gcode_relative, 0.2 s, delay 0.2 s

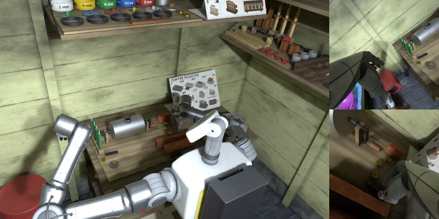R 628 -231 71, -36 4 -93, 93 -10 -37, 9, tips 16 33 134, 16 68 135, 7 47 80, -11 44 71. L 483 470 321, 0 0 -100, -100 0 0, 104, tips 9 10 133, 25 -112 135, 7 -113 135, -11 -113 131. Base. Camera -503 579 1202, 70 -43 -58, -48 -87 7

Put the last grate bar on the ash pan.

T1 G91 G1 X0.0 Y0.0 Z0.0 A0.0 B0.0 C0.0 S9.1
